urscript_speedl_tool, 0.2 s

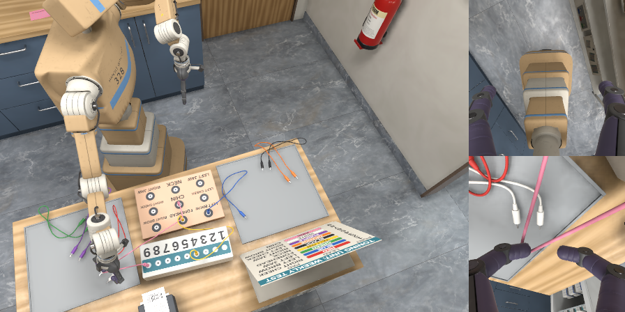R -394 1229 185, -19 94 -27, 81 -1 -59, 29, tips 0 -27 133, 0 19 131. L -172 1123 945, 0 100 0, 0 0 -100, 126, tips 0 75 146, 0 -74 147. Base. Camera 1310, 3 88 48, 100 -3 0

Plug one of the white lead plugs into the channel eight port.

speedl(in_tool([0.002, -0.001, 0.007, 0.00, 0.00, 0.00]), a=5) # right
rq_move(183) # right
set_thumb([0.000, 0.016, 0.001]) # right
set_index([0.000, 0.000, 0.000]) # right
speedl(in_tool([0.000, 0.000, 0.000, 0.00, 0.00, 0.00]), a=5) # left
rq_move(0) # left
set_thumb([0.000, 0.000, 0.000]) # left
set_index([0.000, 0.000, 0.000]) # left
set_base([0.000, 0.000, 0.00])
